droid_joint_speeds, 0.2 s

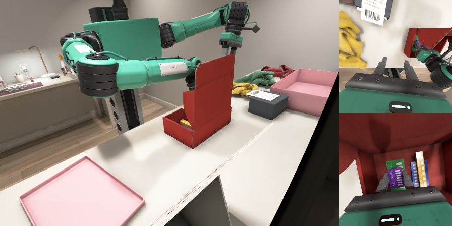R joints 85 12 -99 105 62 -83 96, 530 53 819, 34 0 -94, 1 -100 1, 39. L joints 113 61 -104 117 111 -79 54, 500 248 995, 0 -26 -97, 0 -97 26, 50. Torso joints 552. Base. Camera 940 -463 1184, -69 55 -46, 66 75 -9

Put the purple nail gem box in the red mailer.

[-0.03, 0.00, -0.02, -0.01, -0.04, 0.02, 0.01, 0.74, 0.00, 0.00, 0.00, 0.00, 0.00, 0.00, 0.00, 0.55, 0.000, 0.000, 0.000, 0.00]
